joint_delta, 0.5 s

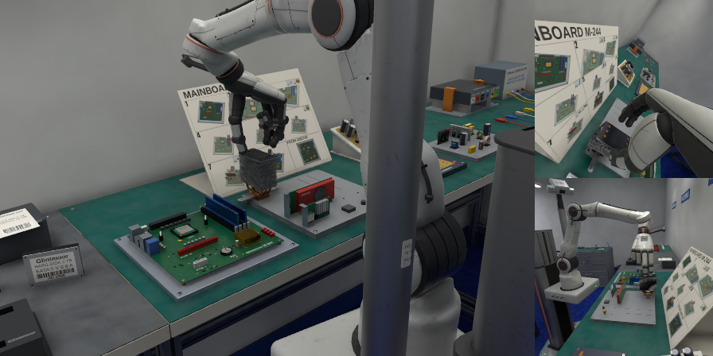R joints -9 16 90 -65 91 71, 641 -40 144, 0 0 -100, 19 -98 0, 62, tips 22 25 177, 34 108 178, 9 108 178, -14 57 94, -30 56 85. Torso joints 423. Base. Camera -427 494 534, 82 -43 -38, -48 -88 -4

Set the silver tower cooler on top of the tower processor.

R498506522505472532499t500500500m500500500r500501499l501500499 B500500500
